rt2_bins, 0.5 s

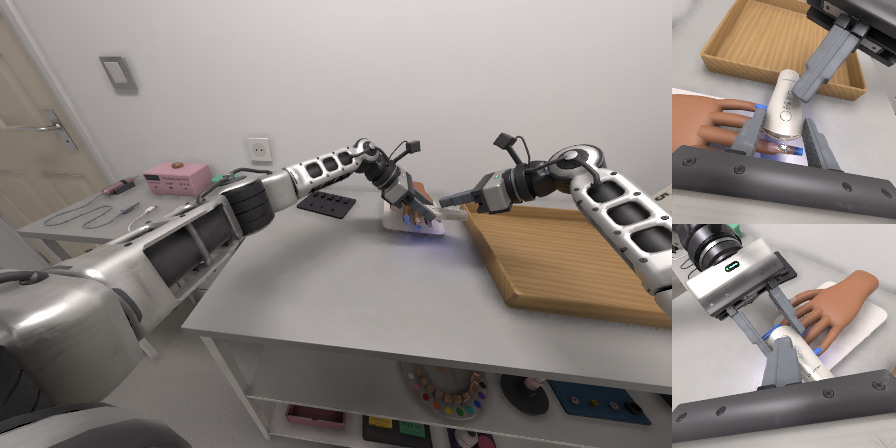R 640 8 132, 22 79 -58, 96 -27 0, 0. L 644 42 100, 20 -79 -58, -97 -25 0, 46. Base. Head 26 35. Camera 119 39 384, 74 36 -57, 44 -90 0

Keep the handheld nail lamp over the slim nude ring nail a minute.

0 126 120 130 128 128 128 255 128 128 128 128 128 128 170 128 128 128 128 128
